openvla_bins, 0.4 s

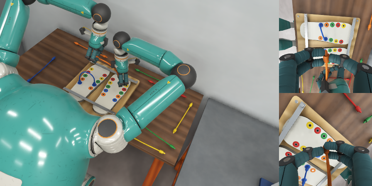R -87 -49 1163, -6 70 71, 30 69 -66, 1, tips 0 -12 129, 12 5 130, -12 9 131. L -194 -154 1086, -23 60 77, 42 -65 63, 6, tips 0 14 130, 12 -9 130, -12 -9 130. Base. Camera 1752, 15 -63 -76

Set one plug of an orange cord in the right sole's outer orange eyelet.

120 153 138 130 43 79 1 128 129 127 128 127 128 128 126 127 133 169 142 120 147 105 0 128 128 128 128 128 128 128 128 128 128 128 128
